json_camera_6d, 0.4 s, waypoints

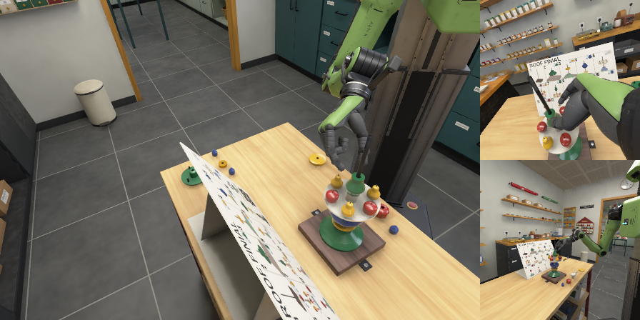R 227 4 552, 25 96 -9, -96 24 -12, 19, tips 15 23 124, 15 71 125, 7 43 74, -10 40 66. Camera 1403, -8 -74 -67
{"arm": {"position": [0.227, 0.004, 0.552], "rotation": [0.093, -0.121, -0.988, -0.964, 0.237, -0.120], "gripper": 0.019, "thumb": [0.015, 0.023, 0.124], "index": [0.015, 0.071, 0.125], "middle": [0.007, 0.043, 0.074], "ring": [-0.010, 0.040, 0.066]}}

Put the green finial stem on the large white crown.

{"arm": {"position": [0.225, 0.000, 0.555], "rotation": [0.217, 0.106, -0.971, -0.946, 0.269, -0.182], "gripper": 0.019, "thumb": [0.015, 0.023, 0.124], "index": [0.015, 0.071, 0.125], "middle": [0.006, 0.044, 0.073], "ring": [-0.010, 0.040, 0.066]}}
